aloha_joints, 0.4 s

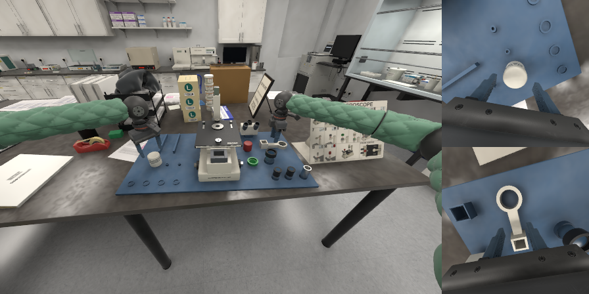R joints 88 51 -89 96 89 -89 -47, 831 -317 964, 0 0 -100, -100 -2 0, 46. L joints 98 60 -98 115 92 -87 101, 699 309 990, 0 0 -100, -73 69 0, 76. Torso joints 644. Base. Head -1 36. Camera 151 -2 1418, 80 -2 -60, -3 -100 0
[1.707, 1.050, -1.714, 2.010, 1.613, -1.515, 1.769, 0.69, 1.544, 0.893, -1.559, 1.669, 1.547, -1.559, -0.817, 0.42, 0.644, 0.000, 0.000, 0.000, -0.025, 0.635]

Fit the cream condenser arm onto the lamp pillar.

[1.707, 1.050, -1.714, 2.009, 1.613, -1.515, 1.769, 0.69, 1.532, 0.891, -1.560, 1.667, 1.539, -1.549, -0.817, 0.42, 0.644, 0.000, 0.000, 0.000, -0.026, 0.635]
